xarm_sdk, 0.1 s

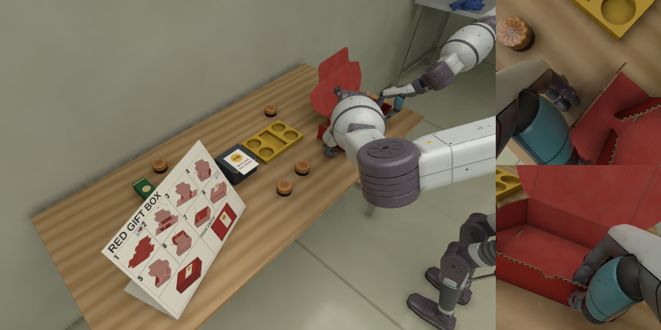R 590 -49 836, 0 26 -96, 100 2 1, 0, tips 22 51 151, 30 68 153, 7 69 153. L 625 197 836, -9 -67 -74, -30 -69 66, 95, tips 21 0 153, 30 -115 155, 6 -115 155. Base. Camera 188 1099 1697, 52 -46 -72, -69 -72 -4
right.set_servo_cartesian([590.1, -49.0, 835.5, 179.5, -15.2, 91.5])
right.set_gripper_position(0)
right.move_thumb(22.5, 51.3, 150.8)
right.move_index(30.3, 67.9, 153.3)
right.move_middle(6.8, 69.0, 152.5)
left.set_servo_cartesian([625.4, 196.9, 836.0, 138.1, -8.2, -16.5])
left.set_gripper_position(675)
left.move_thumb(21.1, -0.1, 153.3)
left.move_index(30.1, -114.7, 154.7)
left.move_middle(6.3, -115.3, 154.8)
base.move(0.0, 0.0, 0.0)

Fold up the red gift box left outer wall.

right.set_servo_cartesian([588.9, -49.2, 824.9, 180.1, -14.9, 91.4])
right.move_thumb(25.5, 77.0, 138.9)
right.move_index(29.1, 49.1, 145.1)
right.move_middle(6.4, 62.6, 149.7)
left.set_servo_cartesian([626.5, 189.5, 834.6, 137.8, -8.1, -16.4])
left.set_gripper_position(683)
left.move_thumb(21.2, -0.2, 153.3)
left.move_index(30.1, -115.0, 154.7)
left.move_middle(5.8, -117.4, 155.1)
base.move(-0.1, 0.0, 0.0)
